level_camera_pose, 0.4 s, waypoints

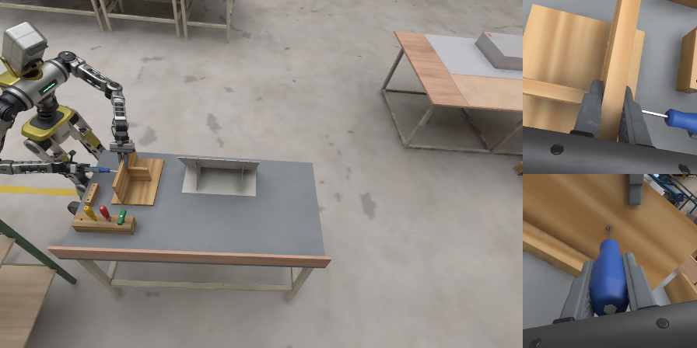R -755 1350 986, 100 2 -3, 0 -74 -67, 27. L -607 1287 982, 1 81 -59, -100 0 -1, 16. Base. Camera 1437, 8 79 60, 100 -10 0
R311837497600502497500426433027 L348822495501581441400500499016 B500500500

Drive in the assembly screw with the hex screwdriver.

R310837497600502498500421438000 L348824496501582442400500499000
